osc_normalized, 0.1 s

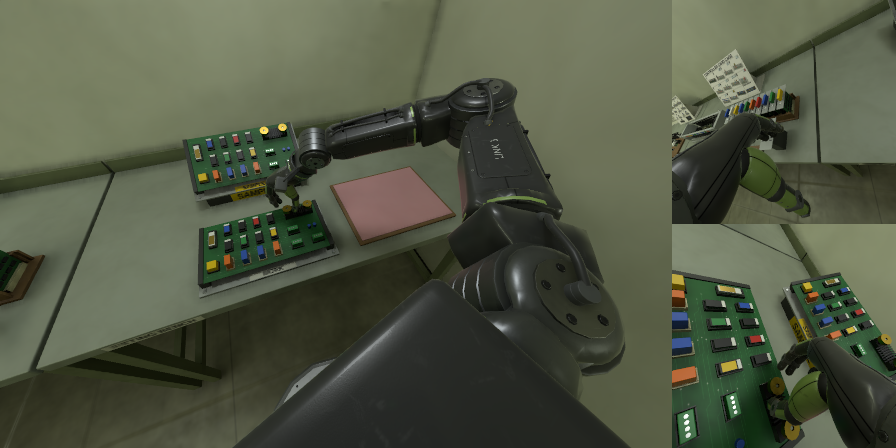R 522 -194 66, -2 0 -100, 89 45 -2, 41, tips 15 19 124, 24 75 125, 6 76 125, -10 40 66, -21 39 59. L 438 380 262, -1 0 -100, -98 -20 1, 96, tips 15 12 123, 21 -106 124, 4 -106 125, -13 -107 122, -28 -104 102. Base. Head -36 51. Camera 84 -45 522, 51 -38 -77, -59 -80 0

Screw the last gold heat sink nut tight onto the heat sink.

[-0.002, -0.003, -0.009, -0.013, -0.005, 0.074, 0.11, 0.000, 0.000, 0.000, 0.000, 0.000, 0.000, 0.000, -0.008, 0.008, 0.000, 0.000, 0.000, 0.000, 0.000, 0.000, 0.000, 0.000, 0.000, 0.000, 0.000, 0.000, -1.00, 0.000, 0.000, 0.000, 0.000, 0.000, 0.000, 0.000, 0.000, 0.000, 0.000, 0.000, 0.000, 0.000, 0.000, 0.000, 0.000, 0.000, 0.000, 0.000, 0.000]
